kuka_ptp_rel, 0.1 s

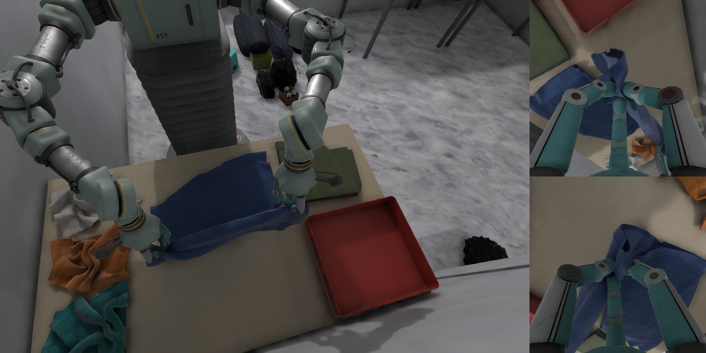R joints 93 22 -110 62 -108 75 23, 687 -180 166, 25 1 -97, -97 5 -25, 5, tips 0 -12 145, 5 4 147, -13 1 146. L joints 97 24 -93 61 -122 97 7, 688 193 270, 24 -1 -97, 97 -1 24, 6, tips 0 14 144, 9 -4 146, -9 -2 144. Torso joints 408. Base. Camera 885 30 897, -41 16 -90, 28 96 5

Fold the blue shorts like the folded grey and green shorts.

R: GRIP(28.6)
L: GRIP(20.4)
